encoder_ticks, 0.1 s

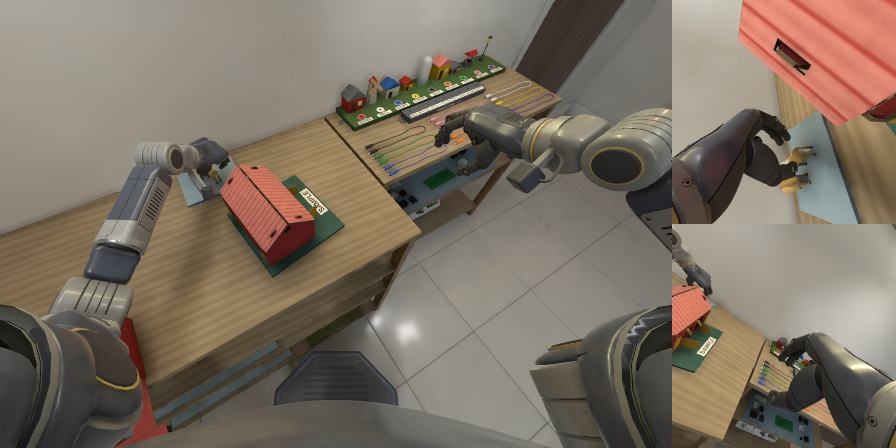R joints 83 79 -76 121 79 -49 8, 470 -215 1159, 33 18 -93, 80 46 38, 48, tips 15 15 125, 24 78 126, 6 78 125, -10 40 66, -21 39 60. L joints 50 49 -60 66 43 -47 -49, 656 363 928, 34 41 -85, -77 64 0, 34, tips 15 -23 124, 23 -71 125, 6 -71 125, -10 -40 66, -21 -39 60. Torso joints 662. Base. Head 0 58. Camera 102 0 1509, 53 0 -85, 0 -100 0
2991,2944,1178,3424,2952,1495,2140,48,15,15,125,24,78,126,6,78,125,-10,40,66,-21,39,60,2614,2600,1366,2798,2534,1514,1490,34,15,-23,124,23,-71,125,6,-71,125,-10,-40,66,-21,-39,60,662,0,0,2048,2048,2707

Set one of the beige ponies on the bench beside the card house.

2991,2943,1178,3424,2952,1495,2139,48,15,15,125,24,78,125,6,78,125,-10,40,66,-21,39,60,2596,2601,1372,2733,2555,1559,1454,34,15,-22,124,23,-71,125,6,-71,125,-10,-40,66,-21,-39,60,662,0,0,2048,2049,2707
